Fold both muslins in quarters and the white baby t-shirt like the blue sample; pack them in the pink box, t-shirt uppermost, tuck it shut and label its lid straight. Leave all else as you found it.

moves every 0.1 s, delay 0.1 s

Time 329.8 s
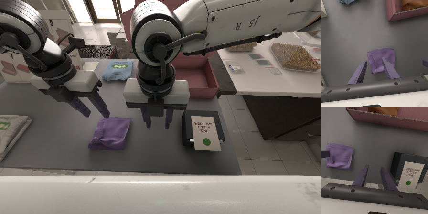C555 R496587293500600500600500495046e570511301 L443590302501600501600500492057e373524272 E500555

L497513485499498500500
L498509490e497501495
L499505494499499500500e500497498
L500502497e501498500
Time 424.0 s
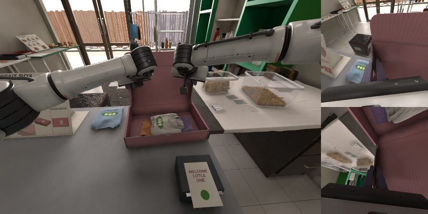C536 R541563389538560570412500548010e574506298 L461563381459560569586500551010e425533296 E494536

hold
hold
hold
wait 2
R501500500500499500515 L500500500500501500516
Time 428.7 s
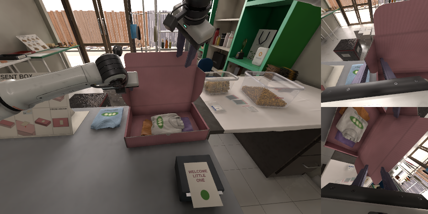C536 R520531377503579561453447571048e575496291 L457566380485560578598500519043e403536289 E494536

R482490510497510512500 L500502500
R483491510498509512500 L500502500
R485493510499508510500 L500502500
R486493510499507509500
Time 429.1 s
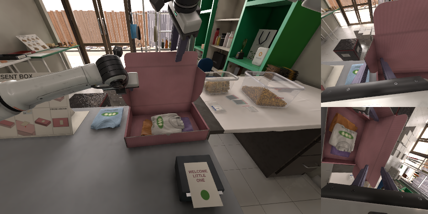C536 R513528381497582558474444578048e566497294 L457567380485560578598500519043e403536289 E494536

R488494509499507508500
R491496507499505506500
R492497505499504504500 L500501501
R494498503500503503500
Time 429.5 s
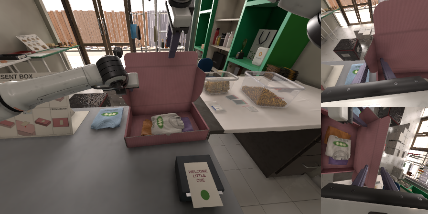C536 R508525385494582556487443581048e558498295 L457567380485560578598500519043e403536289 E494536

R497499502500501502500
R500499502
hold
hold
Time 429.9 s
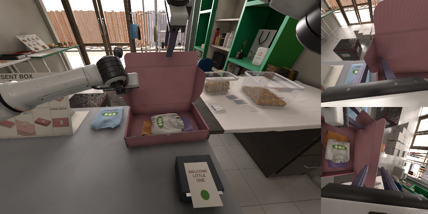C536 R507525385493582556490443582048e557498295 L457568380485560578598500519043e403536289 E494536

hold
R500504503500500500497e500499499
R499509506
R498514509501501500500
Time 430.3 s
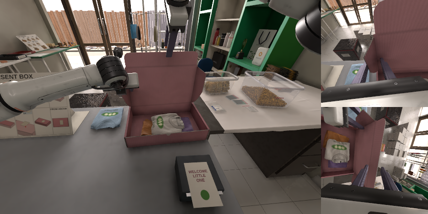C536 R507526386493582556490443582048e557498296 L457568380485560578598500519043e403536289 E494536

R498518512
R498520513
R498519513
R499516511
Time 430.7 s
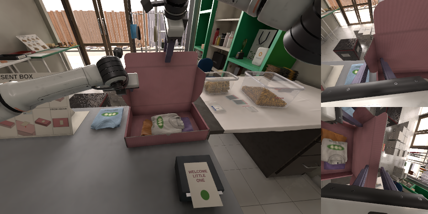C536 R506534391493582557491443581045e555503298 L457568380485560578598500519043e403536289 E494536

R499511508
R500505504
hold
hold
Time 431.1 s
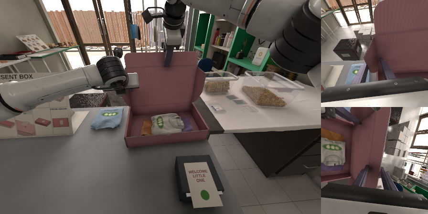C536 R505538394493582557491443581045e555505299 L457568380485560578598500519043e403536289 E494536

hold
R500500500501500500485
R500500499502500500500
R501500499503500500500
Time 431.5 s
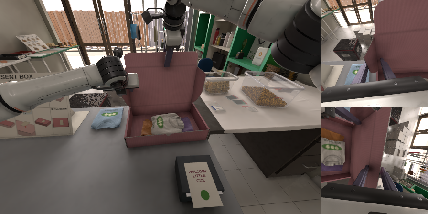C536 R505538394493581558491441580045e556504299 L457568380485560578598500519043e403536289 E494536

R500500498505500501500
R501501497506500501500
R500502497508500501490e520493495
R500503498509500501490
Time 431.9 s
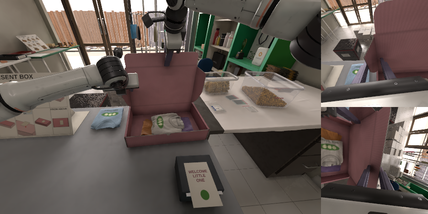C536 R506538393493575566492434575023e564502298 L457568380485560578598500519043e403536289 E494536

R501504498510500501500 L500500500
R501504498510500501500
R500504498510500501500
hold
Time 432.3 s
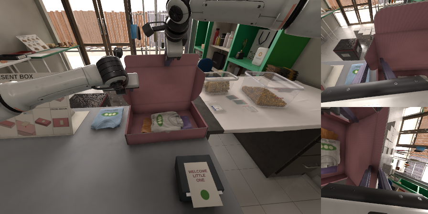C536 R506537391492564576493423564023e572500296 L457568380485560578598500519043e403536289 E494536

hold
R500501501
hold
hold
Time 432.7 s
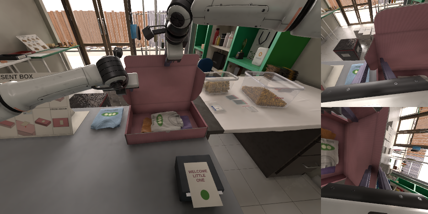C536 R506537391492564576493423564023e572500295 L457568380485560578598500519043e403536289 E494536

hold
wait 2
L500500500500501500474
L500500501500503500500
L500501502500507500500
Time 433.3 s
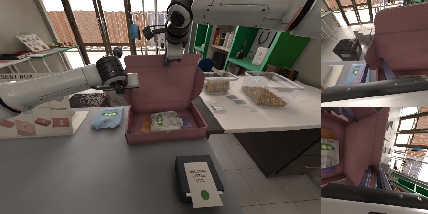C536 R506537391492564576493423564023e572500295 L457567380487560579599500517043e402536288 E494536

L500501502500509500500
L500500503500511500500
L501499504500512500500
L500500503500512500500
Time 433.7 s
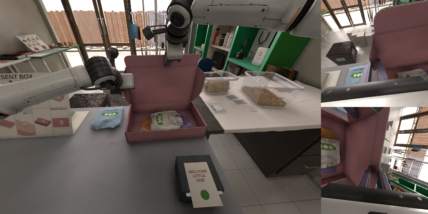C536 R506538391492564576493423564022e572500295 L457568381499560580600500501017e396538285 E494536

L500500503500512500500
L500500503500512500500
L500500503500511500500
L500500503500511500500
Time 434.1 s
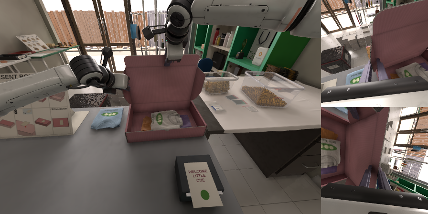C536 R506538391492564576493423564022e572500295 L457567382513560579599500483017e391539282 E494536

L500500503500510500500
L500500502500507500500
L500501501500504500500
L500501501500502500500
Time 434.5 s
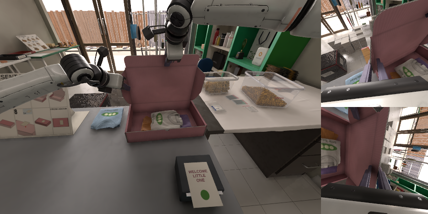C536 R506538391492564576493423564022e572500295 L457568383522560577596500472017e389540280 E494536

hold
R500500501 L500500500
hold
L500500500500500500494
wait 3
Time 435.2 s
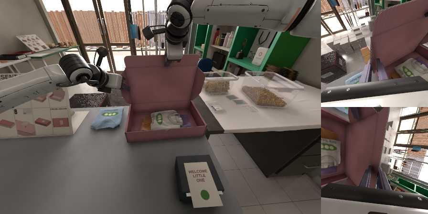C536 R506538391492564576493423564022e572500295 L457568383523560577596500471013e389540280 E494536

L500500500500500500496
hold
L501500500500500500497
hold
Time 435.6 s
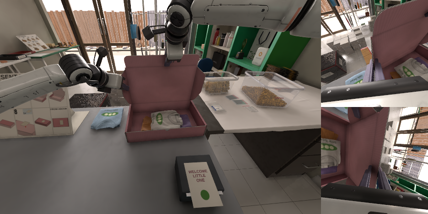C536 R506538391492564576493423564022e572500295 L457567383523560577596501471003e389540280 E494536

hold
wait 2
L500500500500500498504
hold
R500501500502500500500
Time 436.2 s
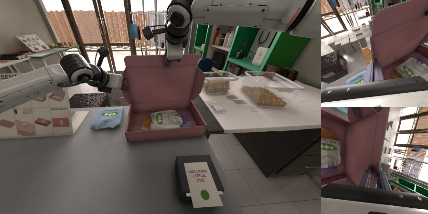C536 R506538391492564576493423564022e572500295 L457567383521560577596502471002e389539280 E494536

R500501500504500501500
R500502500506500501500
R501503501507500501500 L500500500499500498500
R501504501508500501500
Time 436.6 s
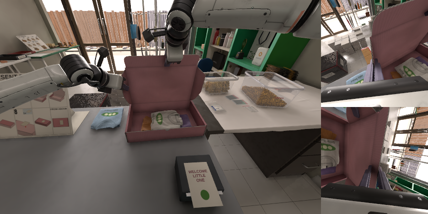C536 R506538391491559580494420559022e574500295 L457568383521560577596502471002e389539280 E494536

R501505500509500501493
R501506500509500501500
R501507500508500501500
R501507500508500501500
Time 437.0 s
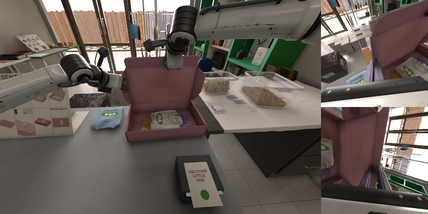C536 R506538390490549587495413548017e578501294 L457568383521560577596503471002e389539280 E494536

R501505499508500501500e503500499
R501506499508500501500
R501506498507500501500
R501505498506500501500
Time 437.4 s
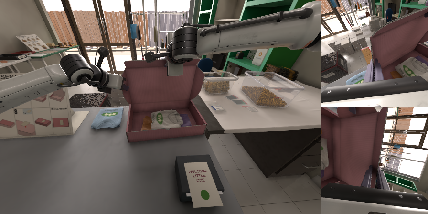C536 R506539389490536593496407536017e580501294 L457567383521560577596503471002e389539280 E494536

R500505499505500500500
R500505499503500500500
hold
R500504499500500500500
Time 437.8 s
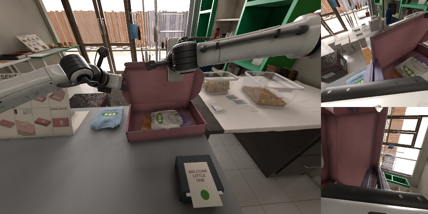C536 R506539389489530595497405530016e580502294 L457567383521560577596503471002e389539280 E494536

hold
hold
R500504500500500500496
R500505500501500500500
R500505499503500500500
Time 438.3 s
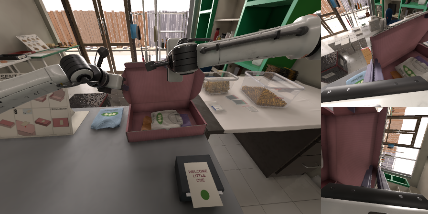C536 R506539389489529595497404529016e580502294 L457567383521560577596503471002e389539280 E494536

R501506498504500501500
R501506499506500501500
R501506499507500501500
R501508498508500501500
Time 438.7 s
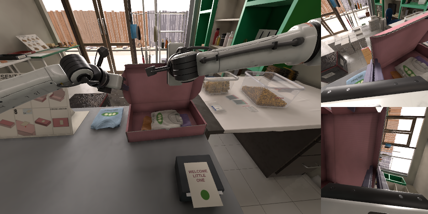C536 R506540388489521597498402521013e581505296 L457567383521560577596502471002e389539280 E494536

R501509498509501501500
R501508498510501501500
R500508499510500501500e496511507
R500509499510500501500
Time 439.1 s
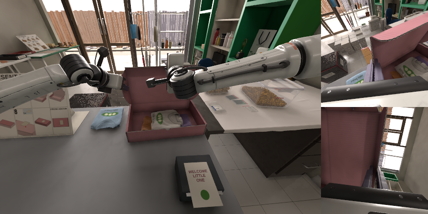C536 R506541387489506599499400506013e580510299 L457567383522560577596502471002e389539280 E494536

R500508499510500501500
R500508499509500501500
R500507499507500501500
hold
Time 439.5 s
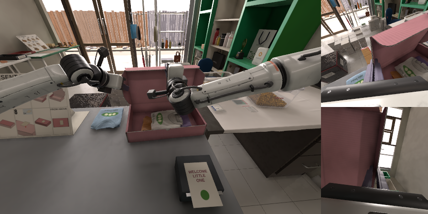C536 R506543387490492599501400492013e578516301 L457568383522560577596502471002e389539280 E494536

hold
hold
R500500500500500500500 L500500500500500500500
hold
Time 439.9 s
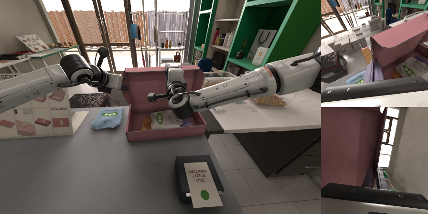C536 R506543387489490599502401490013e578516302 L457568383521560577596503471002e389539280 E494536

hold
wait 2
R500503500501500500500
R500504500502500500500
R500506500504500500500
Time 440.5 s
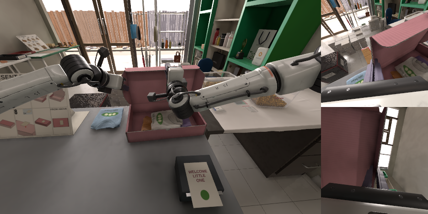C536 R507542387490488599502401488013e578516302 L457568383521560577596503471002e389539280 E494536

R500507500507500500500
R500507499509500501500
R500508499509499501500
R500508499509499501500e496520506
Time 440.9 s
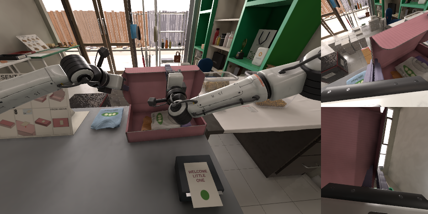C536 R507544387490477597503403477013e576522304 L457568383521560577596503471002e389540280 E494536

R500508499509500501500e498525506
R500508500509500501500e497528506
R500508500509500501500e495525505
R500507500509500501500e493521504
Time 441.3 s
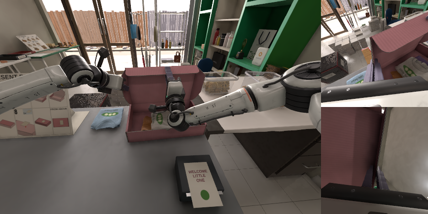C536 R506545387490463592504407464013e575532306 L457568383521560577596503471002e389540280 E494536

R500507500508500500500e494519503
R500506500505500500500e497518502
R500506499503500500500e499513501
R500505499e501508500
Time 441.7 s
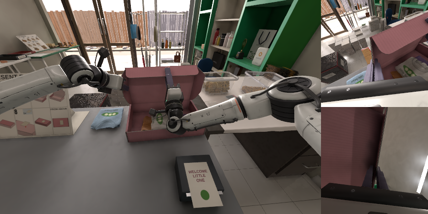C536 R506546387490454588505411454013e573538307 L457568383521560577596503471002e389540280 E494536

R500504500500500500500
hold
R500503500
R500503500500500500504
R500503500499500500500
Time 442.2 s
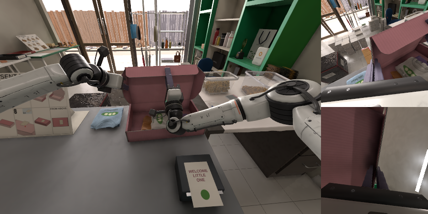C536 R506546387490453588505412453013e574538307 L457567383521560577596503471002e389539280 E494536

R500503500497500499500
R500502500495500499500
R501501500493500499500
R501500500490500499500
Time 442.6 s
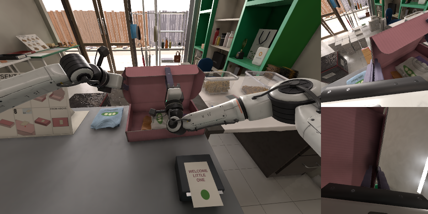C536 R506546387490457590505409458017e576536306 L457567383521560577596503471002e389539280 E494536

R501500500488500498500
R501499500486500498500
R501499500484500498508e511478494
R501498500484499498500
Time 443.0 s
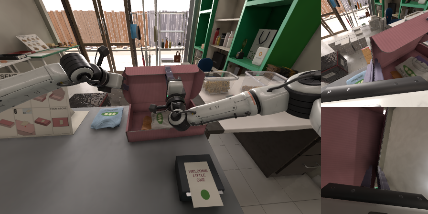C536 R507545386489476596503403476017e581529304 L457567383521561577596503471002e389539280 E494536

R500498499484499498500
R500499500484500498500
R500499500484500498500
R500499499484500498500
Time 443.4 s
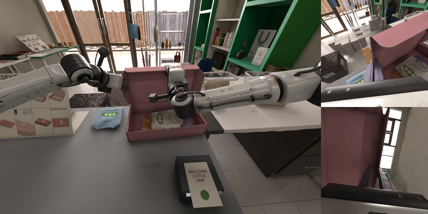C536 R507545386488500599500400500026e585521301 L457568383521561577596503471002e389539280 E494536

R500498499484500498508e501480493
R500497500484500498500
R500497500484500498500
R500497499484500498500
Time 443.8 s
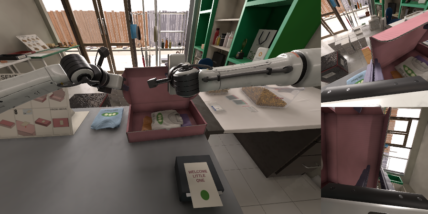C536 R507544386488525596497403525034e585513298 L457568383521561577596503471002e389539280 E494536

R500495498485500498500
R500494493490500499500
R501492488e501489494
R503491483499500500500
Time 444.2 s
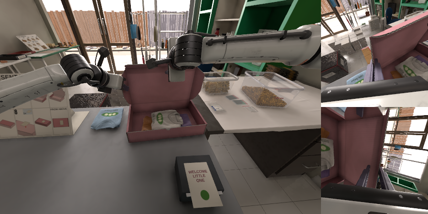C536 R507541383489542590495409542033e585507295 L457568383521561577596503471002e389539280 E494536

R504491480
R503492480
R502492483
R501495488
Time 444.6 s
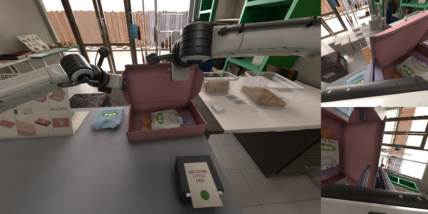C536 R508537375488542590495409542033e588505292 L457568383521561577596503471002e389539280 E494536

R501497493
R501499497
hold
hold
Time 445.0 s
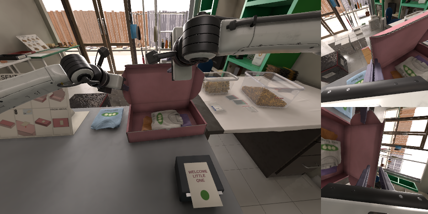C536 R508536372489542590495409542033e588504292 L457568383521561577596503471002e389539280 E494536

hold
R500500500500500499503
R501500500500499498500
R503500500500498497500
R504501499500496496500
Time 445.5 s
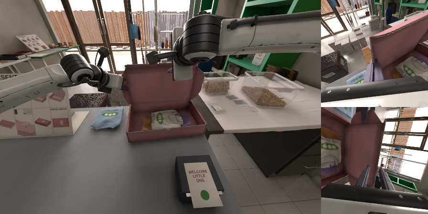C536 R509536372488542590492409542036e589504291 L457568383521561577596503471002e389539280 E494536

R505501499500495495500
R507500499501494493500
R508500498501492491500
R509500498501491490500
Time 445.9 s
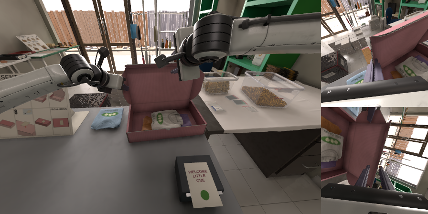C536 R512537371484543589478411540036e594504289 L457568383521561577596503471002e389539280 E494536

R511500499501490489500e517500488
R513502499501489488500e518500487
R513502499502488487500
R513502500502488487500
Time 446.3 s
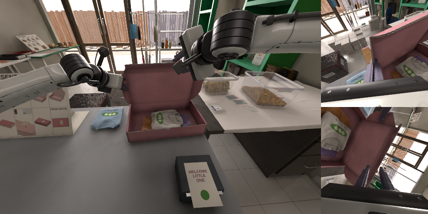C536 R517537371478545587456416532036e602505284 L457568383521561577596503471002e389539280 E494536

R514502500501488487500
R514502500501488486500
R514502500502488486500
R514502501502488487500
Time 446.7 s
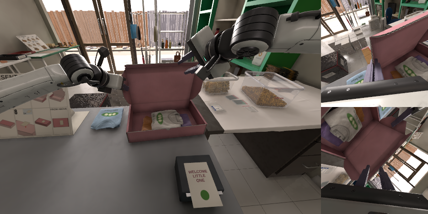C536 R523538371472548583435427520036e608507279 L457568383521561577596503471002e389539280 E494536

R515502501501488487500
R515503501501488486500
R514503501501488486500
R515503501502488487500
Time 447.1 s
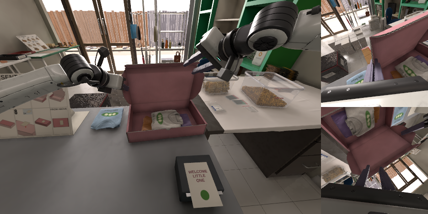C536 R530539371467553578419442505036e613509275 L457568383521561577596503471002e389539280 E494536

R515504501502488487500e507503493
R516505503502489486500e505501494
R515506504501488486500
R516508505501488487500
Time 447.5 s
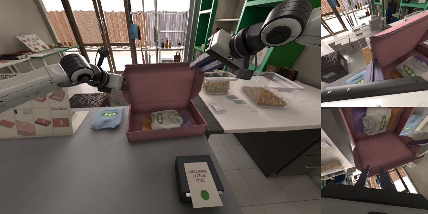C536 R537541372465558573409460489036e616510273 L457568383521561577596503471002e389539280 E494536

R516508506502488487500
R516509507502488486500
R516509507501488486500
R516510508501488487500
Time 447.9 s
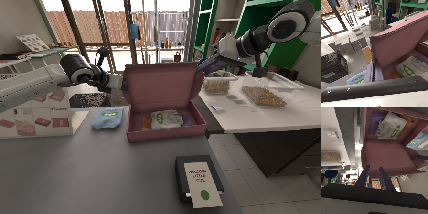C536 R544545375464564568407479471036e617513273 L457568383521561577596503471002e389539280 E494536

R515510508502489488500
R513509507502491489500
R511507506501492490500
R510506506501493492500
